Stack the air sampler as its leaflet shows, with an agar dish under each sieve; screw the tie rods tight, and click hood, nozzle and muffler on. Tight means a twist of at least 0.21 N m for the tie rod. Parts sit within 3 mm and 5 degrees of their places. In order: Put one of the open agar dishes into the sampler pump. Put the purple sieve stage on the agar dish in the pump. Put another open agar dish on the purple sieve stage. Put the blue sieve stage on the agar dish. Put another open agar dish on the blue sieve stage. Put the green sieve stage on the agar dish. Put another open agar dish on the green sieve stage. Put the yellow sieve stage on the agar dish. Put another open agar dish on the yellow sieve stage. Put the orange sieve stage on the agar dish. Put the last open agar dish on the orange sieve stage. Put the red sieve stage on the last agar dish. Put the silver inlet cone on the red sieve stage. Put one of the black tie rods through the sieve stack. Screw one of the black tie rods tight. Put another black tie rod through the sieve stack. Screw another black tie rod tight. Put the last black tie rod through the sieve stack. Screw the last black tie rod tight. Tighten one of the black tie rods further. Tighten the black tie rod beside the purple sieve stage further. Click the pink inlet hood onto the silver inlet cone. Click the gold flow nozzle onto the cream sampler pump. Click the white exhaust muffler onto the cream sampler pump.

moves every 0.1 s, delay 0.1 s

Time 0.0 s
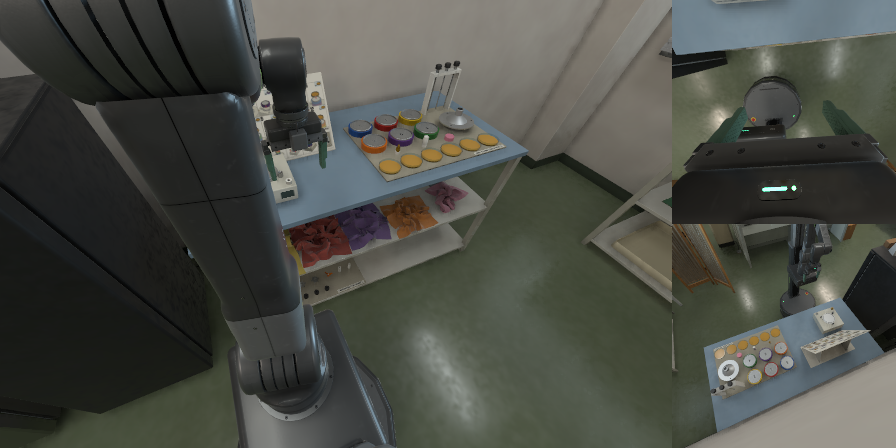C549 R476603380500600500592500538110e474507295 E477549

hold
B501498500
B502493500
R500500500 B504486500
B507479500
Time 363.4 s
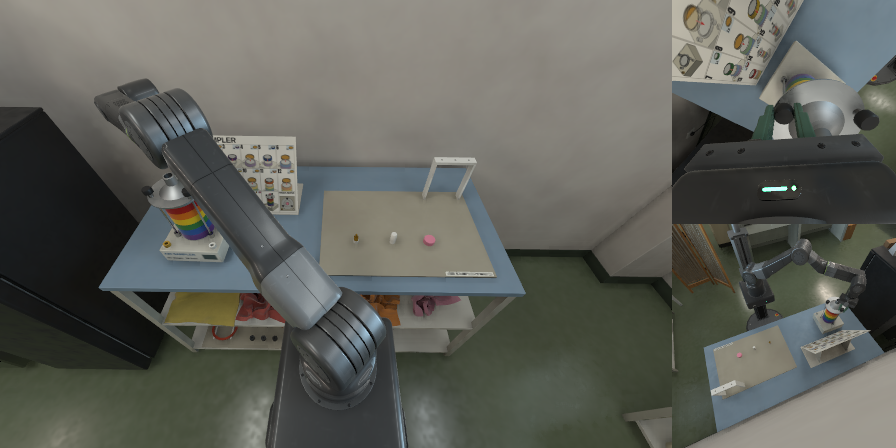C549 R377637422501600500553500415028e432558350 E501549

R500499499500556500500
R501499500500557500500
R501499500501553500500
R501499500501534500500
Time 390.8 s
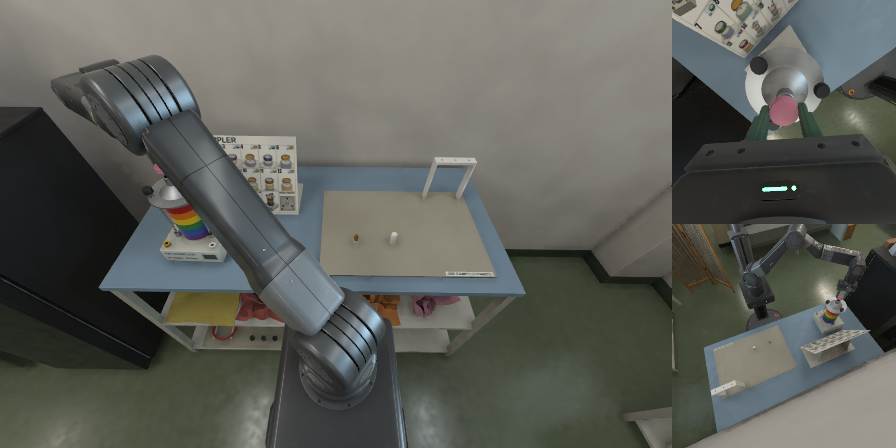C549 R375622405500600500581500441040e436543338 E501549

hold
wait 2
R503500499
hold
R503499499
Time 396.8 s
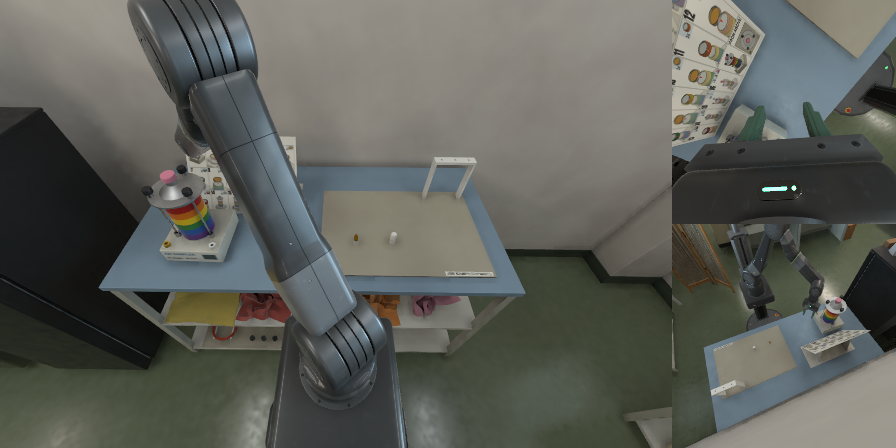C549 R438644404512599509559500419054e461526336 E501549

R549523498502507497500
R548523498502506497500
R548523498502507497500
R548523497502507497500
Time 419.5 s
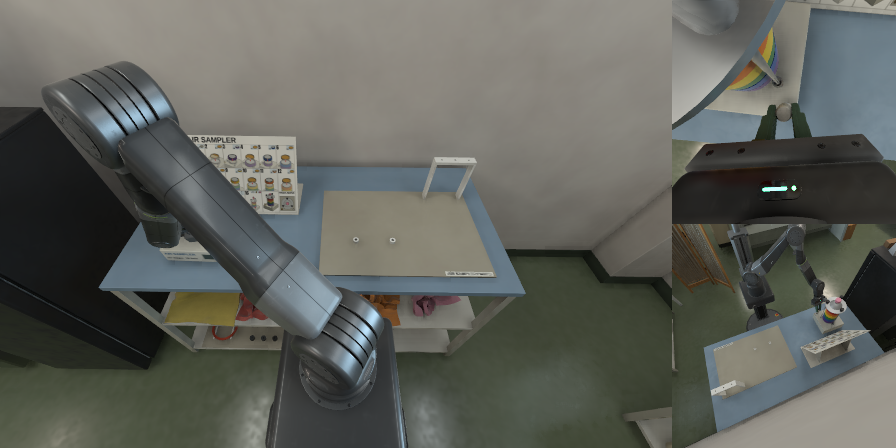C549 R394674386495594534599500516021e431542330 E501549

hold
hold
hold
R501501499
R501504498
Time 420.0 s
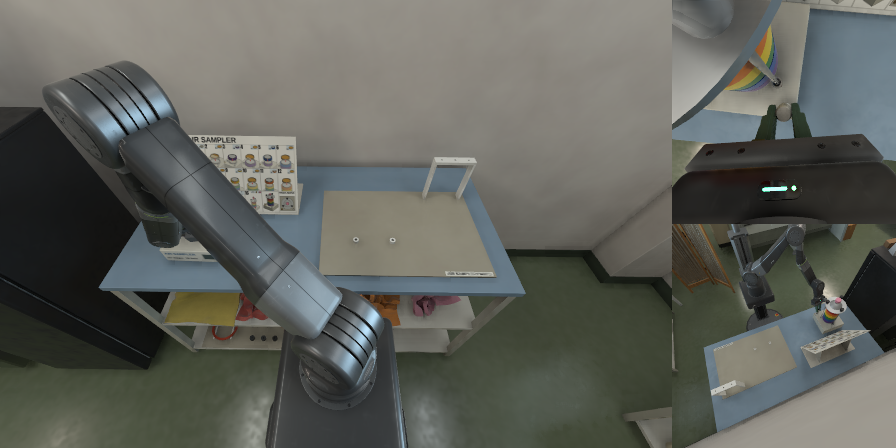C549 R394674386495594534599500516021e432542330 E501549

R501505498
R501505499
R501504499
R501504499
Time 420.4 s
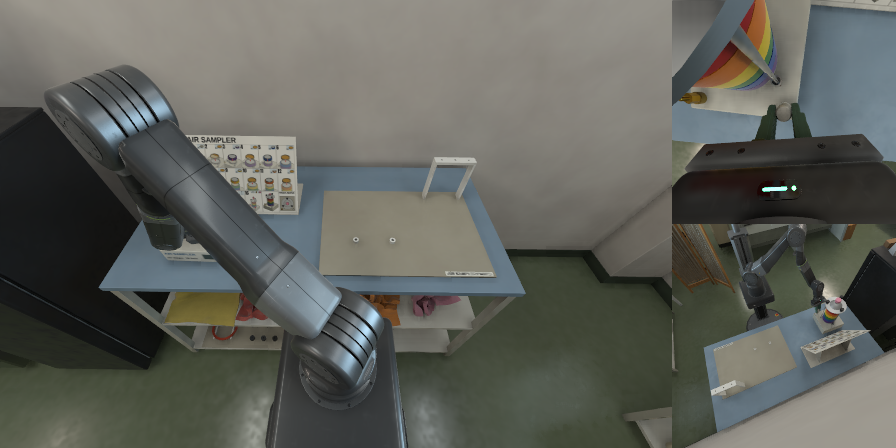C549 R394677386495594534599500516021e431543331 E501549

R501504500
R501505500
R501505500
R501505499
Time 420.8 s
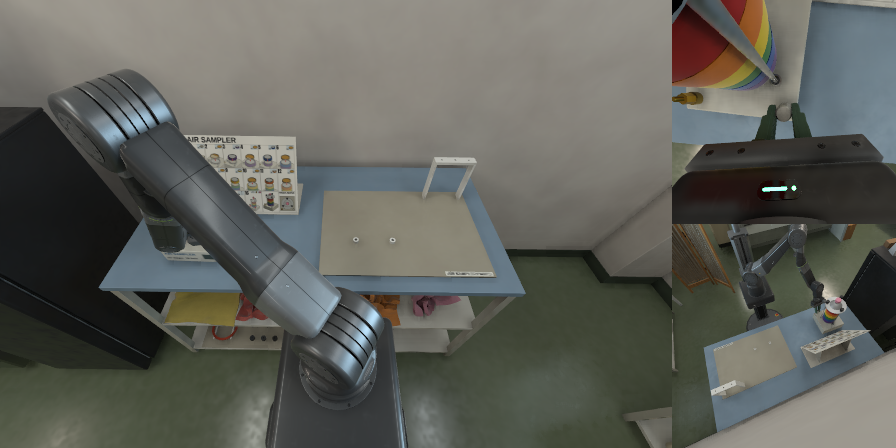C549 R394679386495594534599500516021e430545332 E501549

R501505499
R501505499
R501504500
R501505500
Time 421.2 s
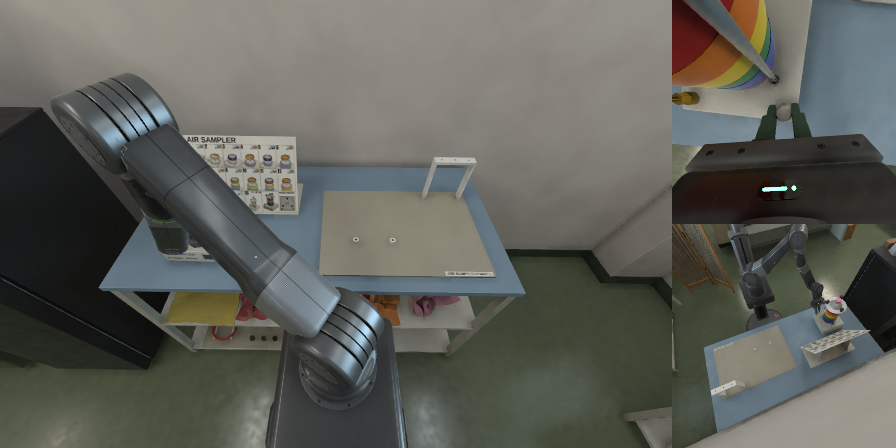C549 R394681386495594534599500516021e429546333 E501549

hold
hold
R501502500
R501499499
R501498499
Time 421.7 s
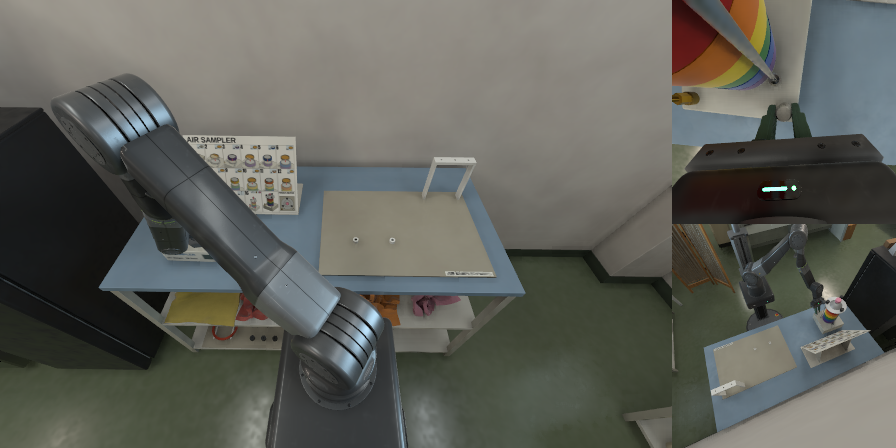C549 R394681386495594534599500515021e428547333 E501549

hold
hold
R501498499500500500515
hold
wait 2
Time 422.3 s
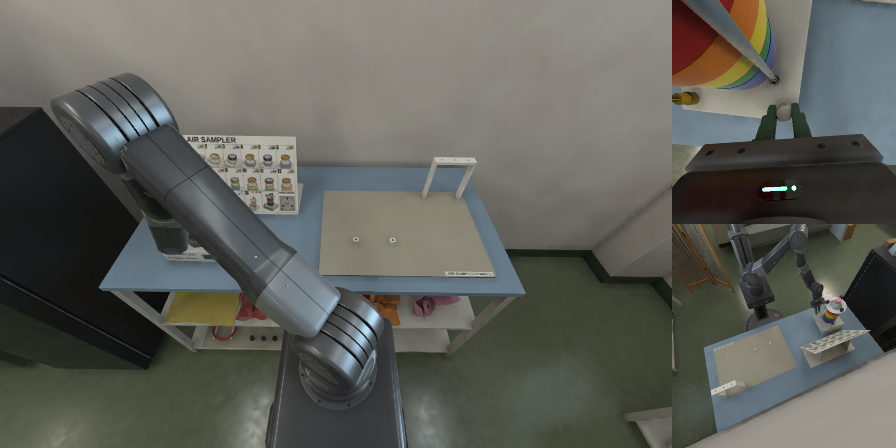C549 R394681386495594534599500515021e429546333 E501549

hold
hold
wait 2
R501490500
R501479499
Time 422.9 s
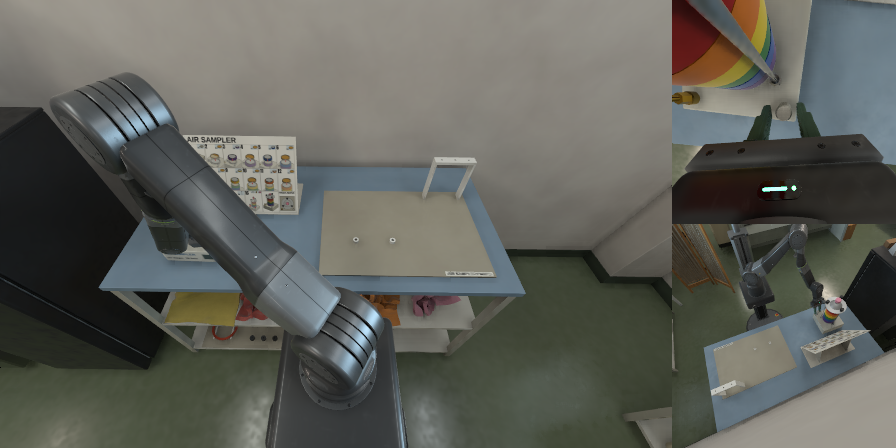C549 R394680386495594534599500515036e429546332 E501549

R506469493
R512465487
R518465480
R522468474
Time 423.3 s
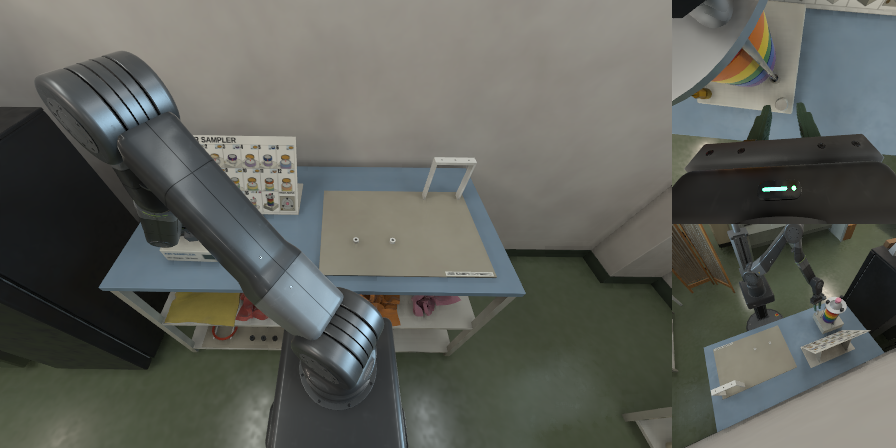C549 R397669383494594534599500516036e435537327 E501549

R523471472
R522475474
R518481480
R512486486
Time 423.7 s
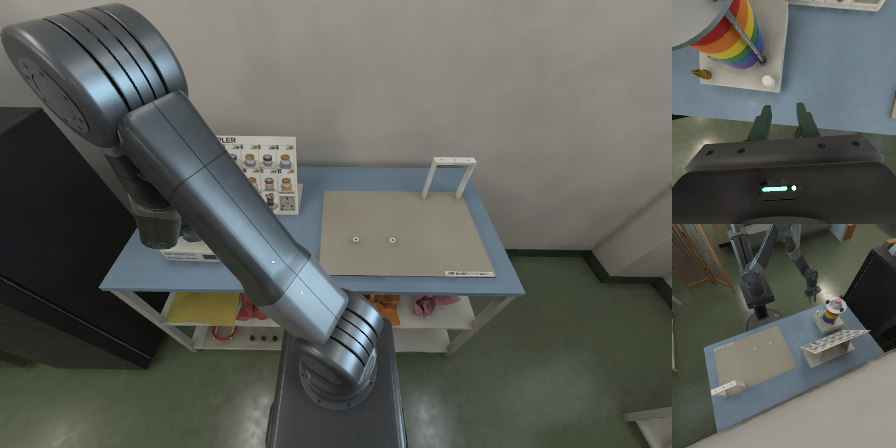C549 R406656372494594534599500516036e446525317 E501549

R506493493
R503498498
hold
hold
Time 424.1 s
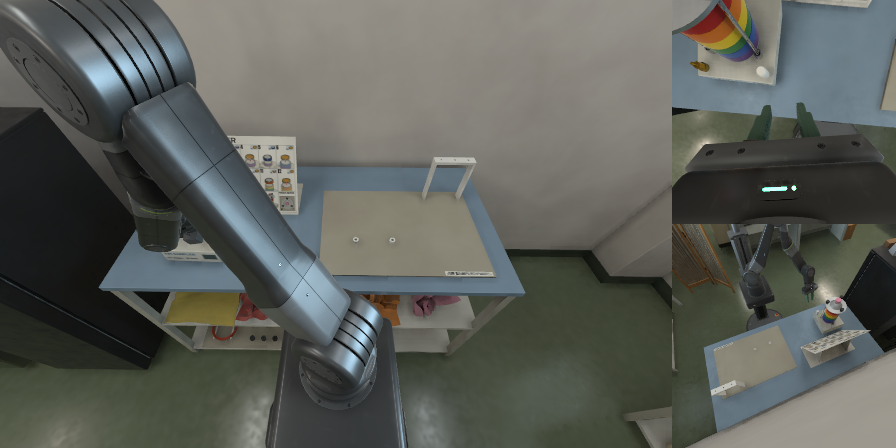C549 R409653368495594534599500516036e450522314 E501549

hold
hold
hold
hold
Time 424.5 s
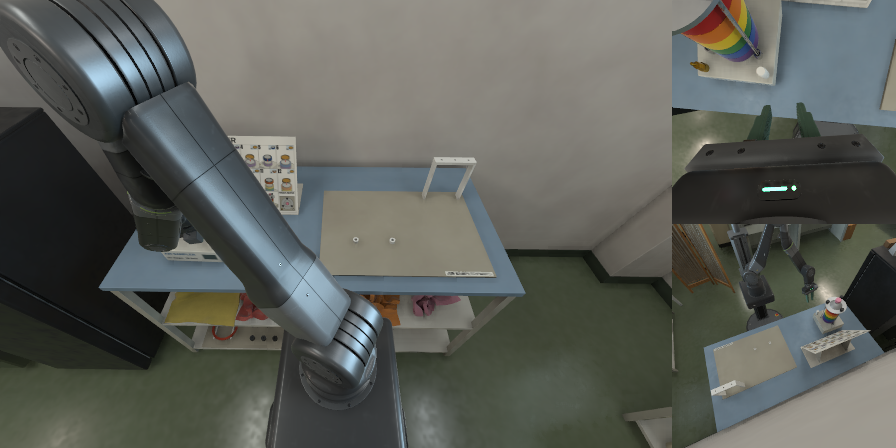C549 R409653369495594534599500515036e450522314 E501549

hold
hold
hold
hold
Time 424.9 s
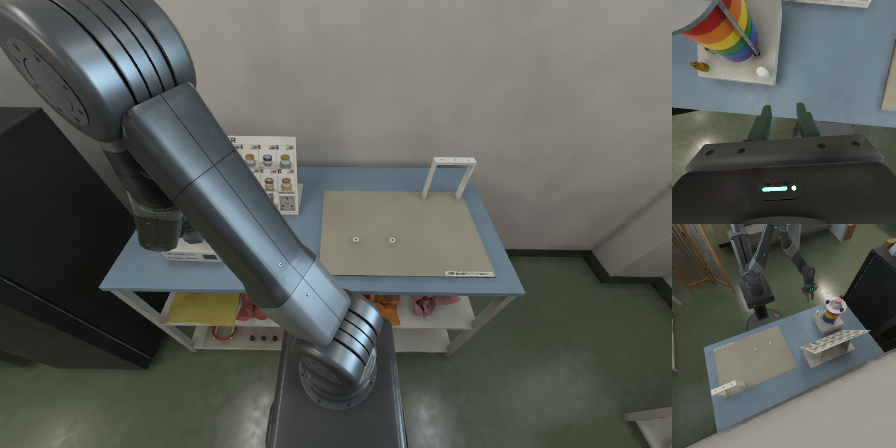C549 R409653369495594534599500515036e450522314 E501549

done
